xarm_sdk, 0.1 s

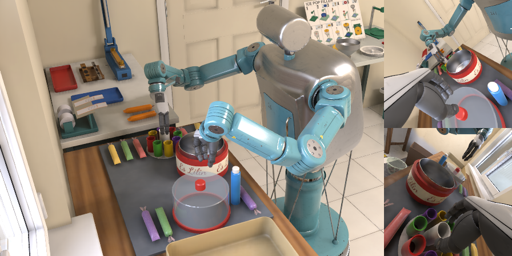R 578 -151 109, 0 0 -100, 29 96 0, 49, tips 15 15 124, 21 79 125, 4 79 125. L 584 251 210, 0 0 -100, -5 100 0, 24, tips 15 -27 124, 21 -66 125, 4 -66 125. Base. Camera 1002 1188 928, -32 -80 -51, -92 40 -4
right.set_servo_cartesian([578.1, -150.9, 109.0, 179.9, -0.2, 163.1])
right.set_gripper_position(434)
right.move_thumb(14.7, 14.8, 123.9)
right.move_index(21.3, 78.9, 125.2)
right.move_middle(3.7, 78.7, 125.4)
left.set_servo_cartesian([584.0, 251.1, 210.2, -180.0, 0.1, -176.9])
left.set_gripper_position(210)
left.move_thumb(15.2, -27.4, 124.1)
left.move_index(21.0, -66.1, 125.1)
left.move_middle(4.0, -66.0, 125.5)
base.move(0.0, 0.0, 0.0)

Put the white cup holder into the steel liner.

right.set_servo_cartesian([578.1, -151.0, 94.0, 180.3, 0.2, 163.1])
right.set_gripper_position(436)
right.move_thumb(14.7, 14.9, 123.9)
right.move_index(21.3, 79.0, 125.1)
right.move_middle(3.7, 78.9, 125.5)
left.set_servo_cartesian([584.0, 251.0, 210.2, -180.0, 0.1, -176.9])
left.set_gripper_position(214)
left.move_thumb(15.4, -27.2, 123.9)
left.move_index(21.4, -65.7, 124.8)
left.move_middle(3.9, -65.9, 125.5)
